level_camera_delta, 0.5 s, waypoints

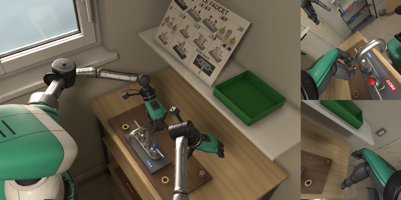R 200 910 597, 0 100 0, 95 0 31, 96, tips 15 -12 123, 21 106 124, 4 106 125, -13 107 122, -28 104 102. L 33 1060 833, 2 100 -6, -54 7 84, 15, tips 15 -31 125, 24 -62 125, 6 -59 125, -10 -42 59, -22 -40 54. Base. Camera 1237, 1 73 69, 100 -2 0

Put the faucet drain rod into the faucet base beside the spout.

R500500500 L487390515504488502525t500512500i500488500m501485500r500502506l500500504 B500500500
